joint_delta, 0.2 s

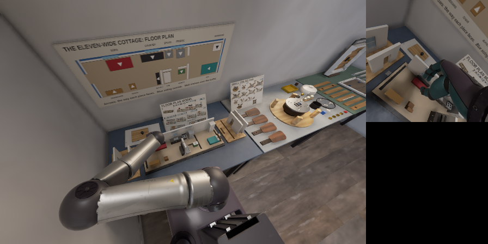R joints -80 70 -65 124 128 43 -76, 454 175 206, -4 1 -100, 98 18 -3, 23, tips 15 28 124, 23 66 125, 7 65 125, -10 40 66, -21 39 60. Torso joints 883. Base. Camera 12 129 944, 58 -23 -78, -36 -93 0

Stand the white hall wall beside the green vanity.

R516526493450502614365499t500500500i500500500m500500500l500500500 B500500500
